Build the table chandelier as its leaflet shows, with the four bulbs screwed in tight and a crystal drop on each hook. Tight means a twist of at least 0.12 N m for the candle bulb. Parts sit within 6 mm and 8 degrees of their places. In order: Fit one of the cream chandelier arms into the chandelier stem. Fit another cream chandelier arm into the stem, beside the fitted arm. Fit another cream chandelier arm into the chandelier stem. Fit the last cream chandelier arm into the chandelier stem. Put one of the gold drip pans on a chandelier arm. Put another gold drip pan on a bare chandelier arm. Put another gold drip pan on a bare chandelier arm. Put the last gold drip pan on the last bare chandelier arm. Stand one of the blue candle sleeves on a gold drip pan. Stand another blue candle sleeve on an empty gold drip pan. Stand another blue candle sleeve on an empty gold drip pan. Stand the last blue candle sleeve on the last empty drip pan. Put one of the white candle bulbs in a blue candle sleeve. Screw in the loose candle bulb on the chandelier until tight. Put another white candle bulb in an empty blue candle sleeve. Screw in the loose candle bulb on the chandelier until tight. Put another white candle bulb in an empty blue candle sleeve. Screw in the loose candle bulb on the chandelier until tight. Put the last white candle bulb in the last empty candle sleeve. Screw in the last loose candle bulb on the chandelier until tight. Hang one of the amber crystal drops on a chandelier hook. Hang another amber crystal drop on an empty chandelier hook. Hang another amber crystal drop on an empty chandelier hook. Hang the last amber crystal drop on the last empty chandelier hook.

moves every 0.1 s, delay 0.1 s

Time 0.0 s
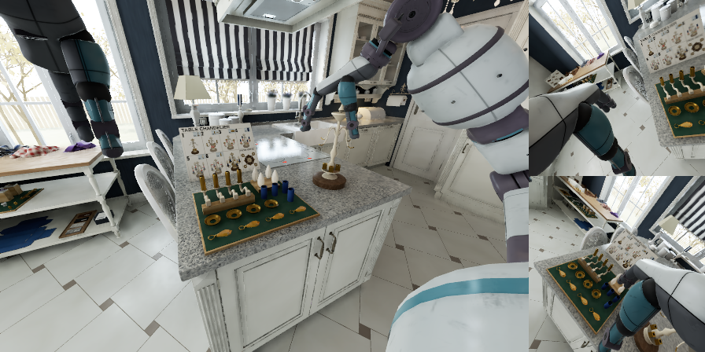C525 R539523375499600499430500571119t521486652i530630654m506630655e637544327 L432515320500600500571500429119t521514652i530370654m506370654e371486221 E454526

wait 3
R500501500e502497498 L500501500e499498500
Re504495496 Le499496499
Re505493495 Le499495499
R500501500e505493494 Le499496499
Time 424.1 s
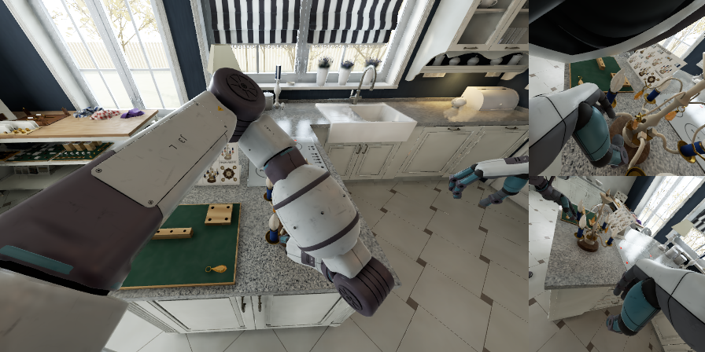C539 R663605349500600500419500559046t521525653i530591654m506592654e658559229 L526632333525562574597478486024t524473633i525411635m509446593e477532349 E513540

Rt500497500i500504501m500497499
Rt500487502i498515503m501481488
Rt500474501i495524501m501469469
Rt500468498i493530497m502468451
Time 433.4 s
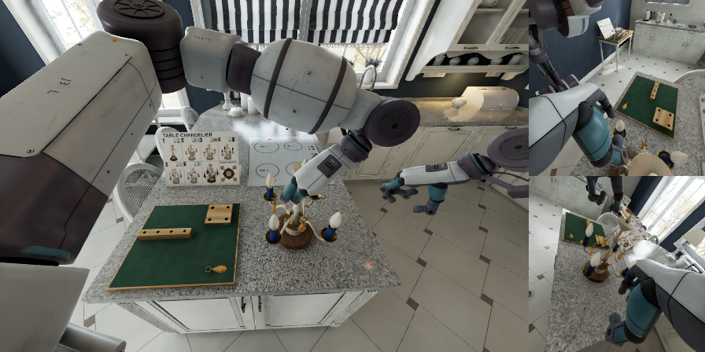C539 R592604338500600499419501559026t524525634i525589635m508555593e659531224 L513582340479589541563480575024t524473633i525411635m509446593e439507350 E513540

R429496489i500499500e494487523 L461490497482472490500e430516498
R428497488t500502500e492483529 L453499496479469489500e419526494
R428496489i500499500e489481534 L448505496476466489500e412533488
R428497489t501503499i501496499m500500498e486479540 L445512497474464490500e410540482
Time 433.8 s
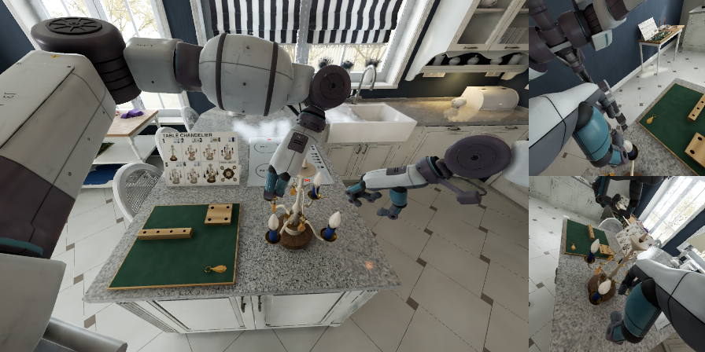C539 R559602334500600499419501559023t524528633i525587635m508555593e656524236 L493581337484599501518502598024t524473633i525411635m509446593e408516349 E513540

R429497489t500501500i500500499m500499500e482477544 L445515499474463492500e412542474
R430497488501500500500i500501500m500500501e477474548 L446519501474463495500e416541467
R431497488501502500500m500500501e473477551 L446521502476462497500e421537459
R431501488500506501500e473493554 L446524503479461501500e427532454
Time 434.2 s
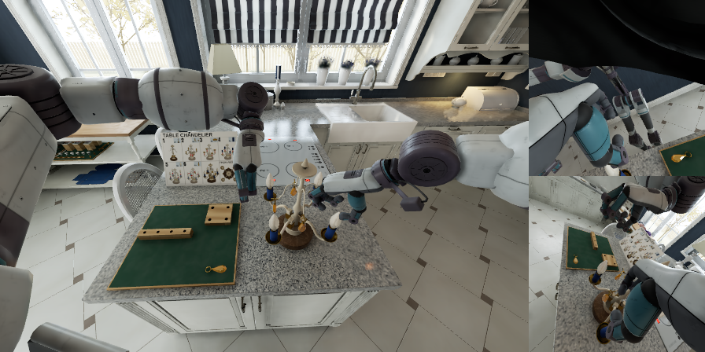C539 R534601330501600500420501560022t524529633i525587635m508554593e647514256 L475587336498594467475531592024t524473633i525411635m509446593e374531337 E513540

R432504490500510501500e470503558 L446524504482461504500e432526448
R435511491500514501500e464509562 L448524505486461508500e438520445
R437517492500516501500e457514566 L450524507490460511500e443514440
R440529493500519501500e451528569 L451524507494460514500e447510435
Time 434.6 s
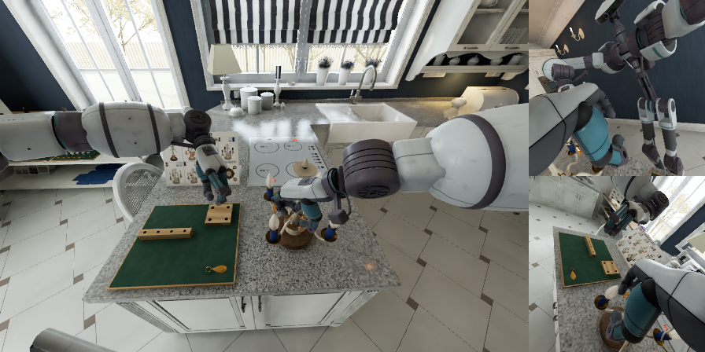C539 R508606326500600498431502572022t524529633i525587635m508554593e633516281 L455597338512586451429542556024t524473633i525411635m509446593e349540316 E513540

R443538495500521501500e444540569 L450523508498459516500e451509430
R446546496500522501500e439549565 L450523508502459517500e455510425
R450550497500522500500e434555559 L450523508505460518500
R453553497501522499500e430559551 L450522508508460518500
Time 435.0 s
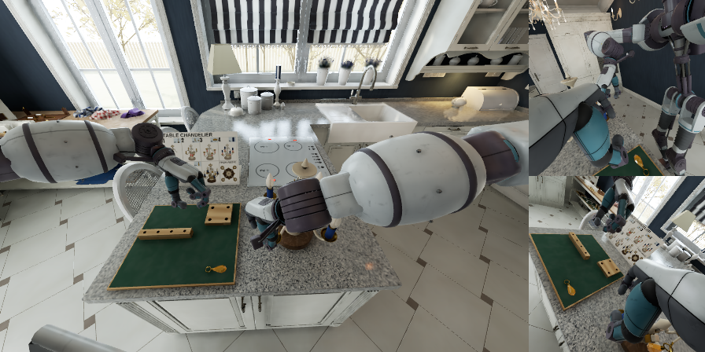C539 R485623325499600497455502589022t524529633i525587635m508554593e610534308 L435607343517590459403522507024t524473633i525411635m509446593e330544287 E513540

R456556497502522499500e428562542 L450521509510460518500
R457558497503521499500e428563532 L447521511512460518500
R459559498502520499500e430563523 L444522512513461517500
R463557498502517499500e437558514 L441522513513462515500
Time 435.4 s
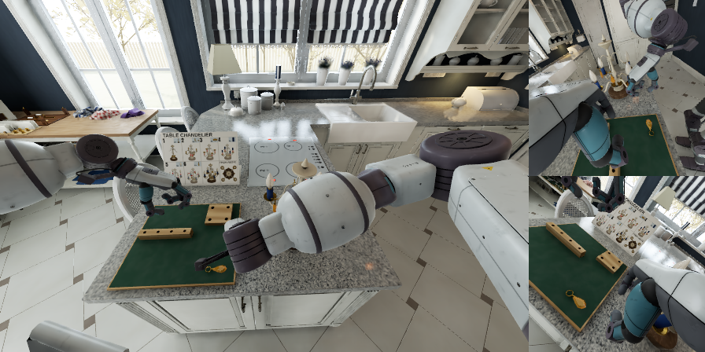C539 R465648324499600499486501599022t524529633i525587635m508554593e582558322 L410617349510598483414500448024t524473633i525411635m509446593e320550258 E513540

R468553498502514499500e447551506 L439521514512463513500
R475542499502510499500e459539501 L441516515510468511500
R483533500501506499500e471529498 L446512513508474509500
R492521501500503499500e485517498 L455507511506481506500
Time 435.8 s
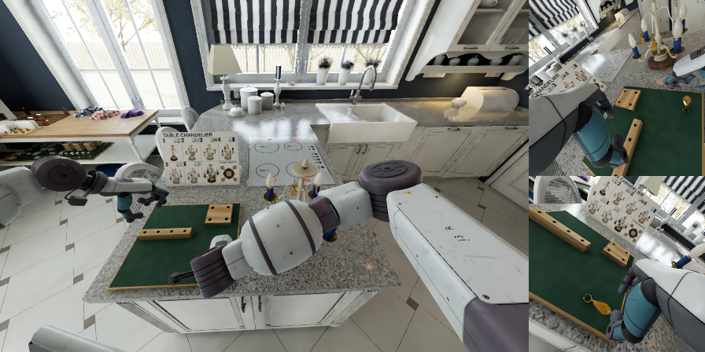C539 R456662324499600500497500600022t524529633i525587635m508554593e565575324 L390624355503600496441499420024t524473633i525411635m509446593e319553239 E513540

R498510501 L466503508504487504500
L480500505503493503500
hold
L499500501
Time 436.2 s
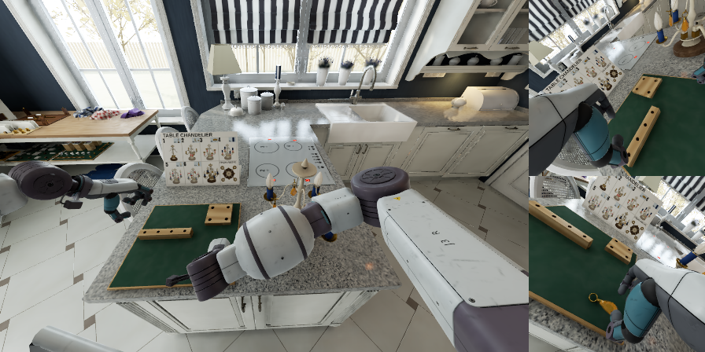C539 R455665324500600500498500600022t524529633i525587635m508554593e563577324 L380624358500600500451500413024t524473633i525411635m509446593e319554234 E513540

L500500501
hold
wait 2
R499507499
R499515499
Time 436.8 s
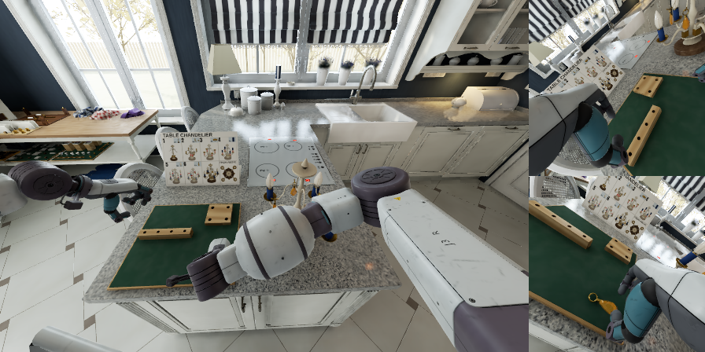C539 R455665324500600500498500600022t524529633i525587635m508554593e563577324 L380624358500600500451500413024t524473633i525411635m509446593e319554234 E513540

R499519498
R499517500e501518494
R499513500e504521492
R501510500e506520492
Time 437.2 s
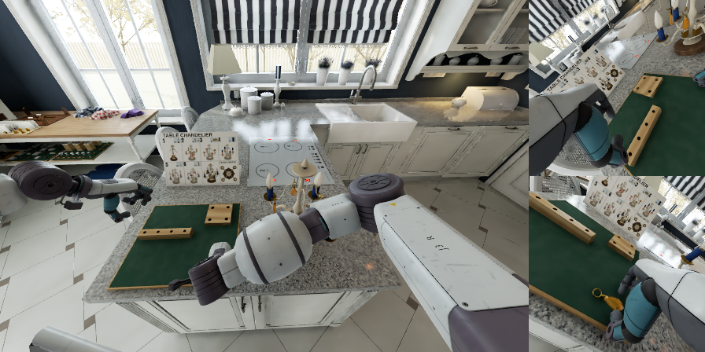C539 R454672324500600500498500600022t524529633i525587635m508554593e563584322 L380624358500600500451500413024t524473633i525411635m509446593e319554234 E513540

Re504512495
hold
hold
Ri499501502
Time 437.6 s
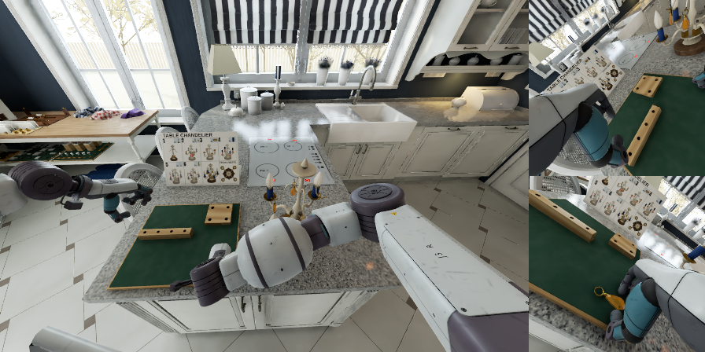C539 R454672324499600500498500600021t524529633i525587634m508554593e564587321 L380624358500600500451500413024t524473633i525411635m509446593e318554234 E513540

hold
Rt500503500i500498501
R501502500t500507500i500494501
R501501500t500510500i501491501
Rt500510500i501489501
R500501499i501494501
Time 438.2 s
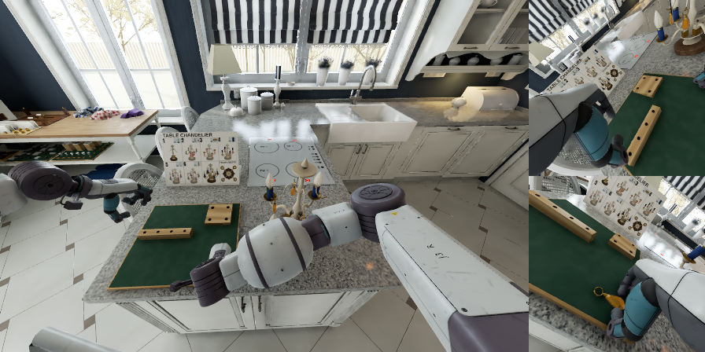C539 R454672324500600500498500600010t524536634i526580635m508554593e565587320 L380624358500600500451500413024t524473633i525411635m509446593e318554234 E513540

Rt501495499i500500499
Rt501497498i500498498m500500497
Rt501499498m500499496
Rt500503499i500497500
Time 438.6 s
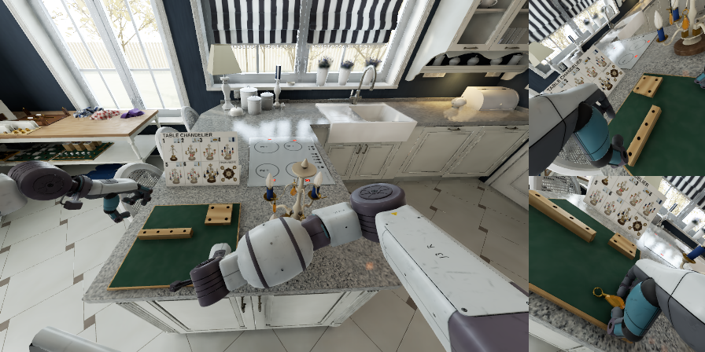C539 R454672324500600500498500600013t524533633i526579634m508554591e565587320 L380624358500600500451500413024t524473633i525411635m509446593e318554234 E513540

Rm500500496
Rt500503500i500497500m500500496
Rt500503499i500496499m500500496
R500499500m500500496
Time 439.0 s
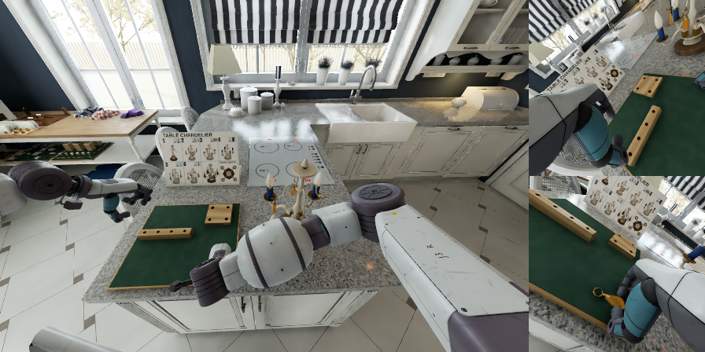C539 R454672324500600500498500600011t524535633i526579635m508554586e564587321 L380624358500600500451500413024t524473633i525411635m509446593e318554234 E513540

R500495500t500504499m500500496
R500489500t500503499m500500496
R500483500t500501500i500498500m500501498
R500483500m500501501e500490504
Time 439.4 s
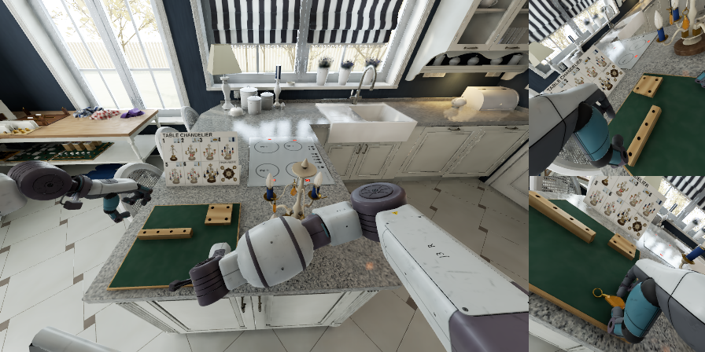C539 R454668323500600500498500600011t524535633i526579635m508554581e565585321 L380624358500600500451500413024t524473633i525411635m509446593e319554234 E513540

Rm500501503e499492503
hold
hold
hold
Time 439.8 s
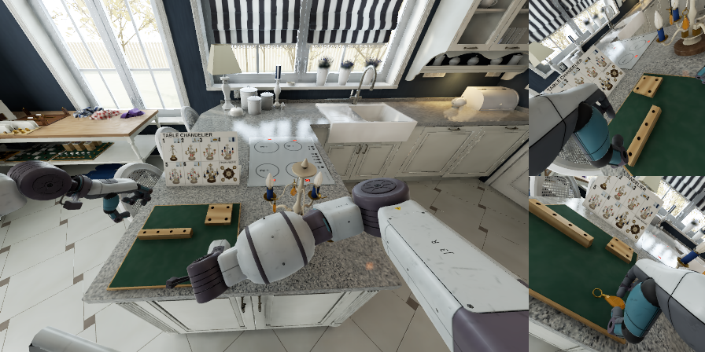C539 R455666324500600500498500600011t524535633i526579636m508555584e565583322 L380624358500600500451500413024t524473633i525411635m509446593e319554234 E513540

R504490500
R510479501500500501500m500499501
R517466503500500503500e526479500
R522459503499500504500e534474499
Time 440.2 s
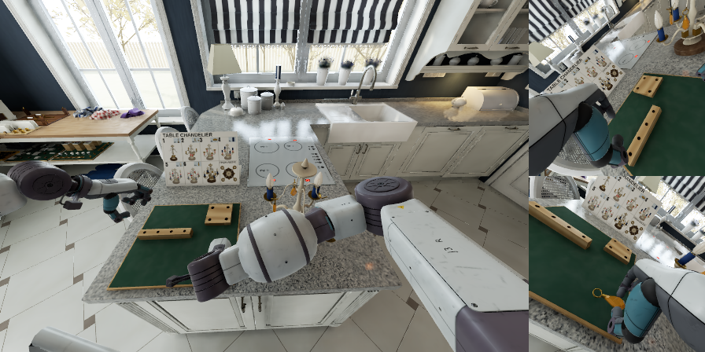C539 R458659324498600500498500600011t524535633i526579636m508554585e571580322 L380624358500600500451500413024t524473633i525411635m509446593e319554234 E513540

R528450504498500505500e542468497
R532445504497500506500e549467492
R535442505497500506500t500502499i500497499e554464487
R536442505496500506500i501496498m500501499e556463482
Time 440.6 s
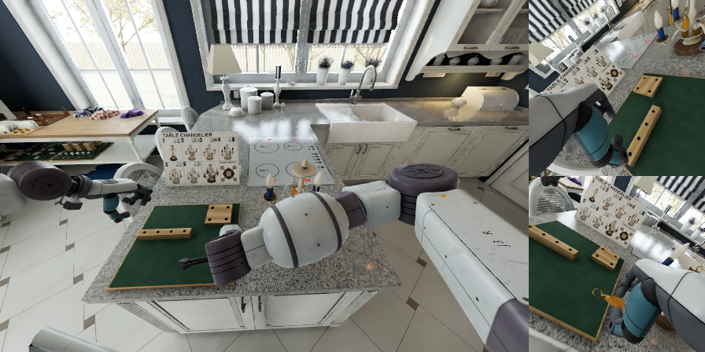C539 R470637325490600498498502600011t524535633i526579636m508554585e589566318 L380624358500600500451500413024t524473633i525411635m509446593e319554233 E513540

R538444505495500506500t500503499m500501498e558464476
R540445506494500507500i501496498m500501497e559466471
R542446507493501507500m500500496e560468464
R544449506493501507500t501504499i501495499m500500497e560471458
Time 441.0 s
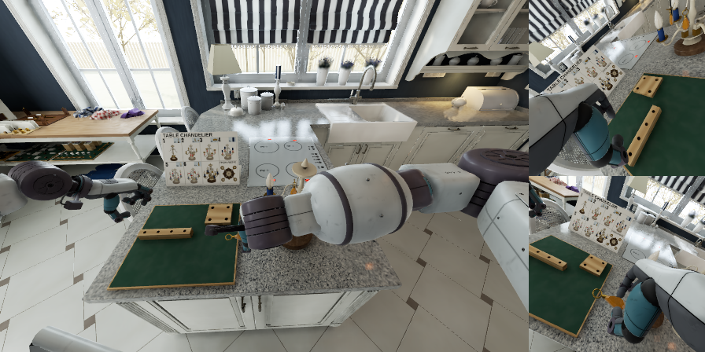C539 R483617326482598492498508600011t524535633i526578635m508555582e613552306 L380624358500600500451500413024t524473633i525411635m509446593e319554233 E513540

R547450506495501508500m500500497e560474450
R551455506495501509500e561481442
R556461506497501510500e560488433
R560467507498501510500e557493426
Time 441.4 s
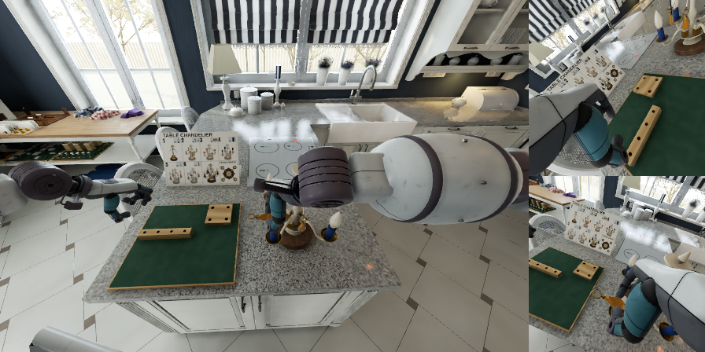C539 R502598328471595486498514599010t524535634i527577635m508555579e636544283 L380625358500600500451500413024t524473633i525411635m509446593e319554234 E513540

R563476508500501511500t500505498e553501419
R564485511501501512500e545507417
R563497514502501512500e536512420
R561508517503501512500e527514427
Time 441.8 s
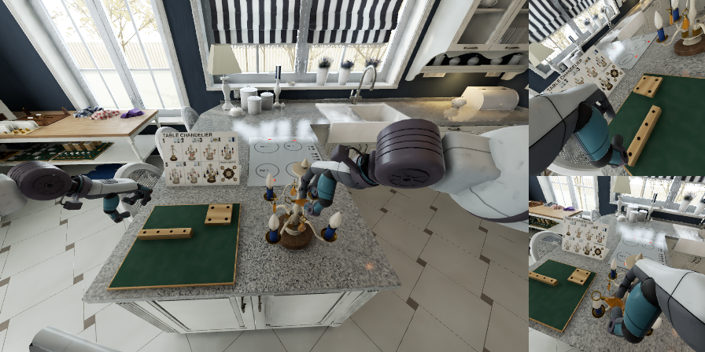C539 R529589332455588488497512599010t524535634i527576635m508555579e654546251 L380624358500600501451500413024t524473633i525411635m509446593e318554234 E513540

R557519522504501511500e519515439
R553529526504501511500e512515453
R547536531503501511500
R541543535503501511500
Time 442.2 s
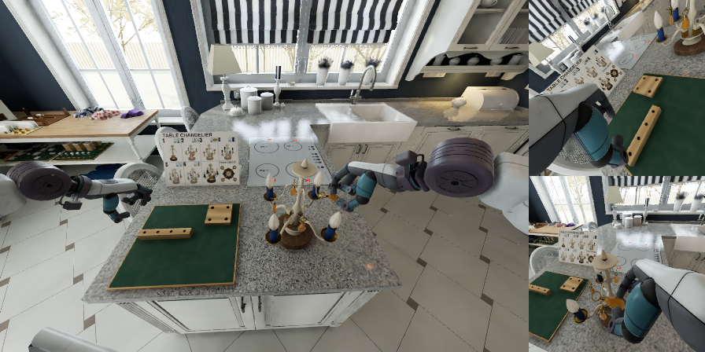C539 R548597340443582493496507600010t524535634i527576635m508555579e659552231 L380624358500600501451500413024t524473633i525411635m509446593e318554234 E513540

R535546538503500510500
R530547538502500508500
R523545535501501506500
R516540531501501505500
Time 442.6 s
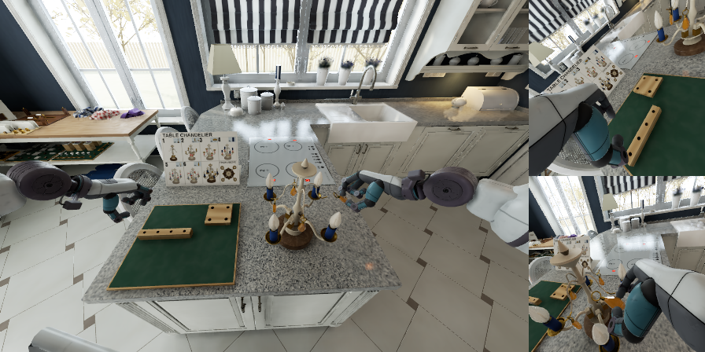C539 R562614355433574495496503600010t524535634i527576635m508555579e657560233 L380624358500600500451500413024t524473633i525411635m509446593e318554233 E513540

R509532524
R504524517500500502500e494512514
R500513509
hold
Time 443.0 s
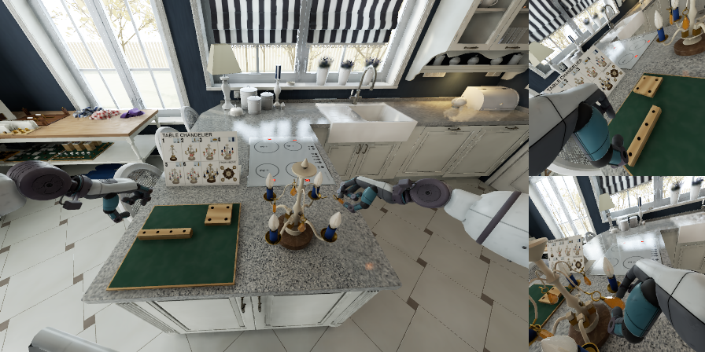C539 R566627364430571495496503600010t524535634i527576635m508555579e655566239 L380624358500600500451500413024t524473633i525411635m509446593e318554233 E513540

R499501500
hold
hold
hold
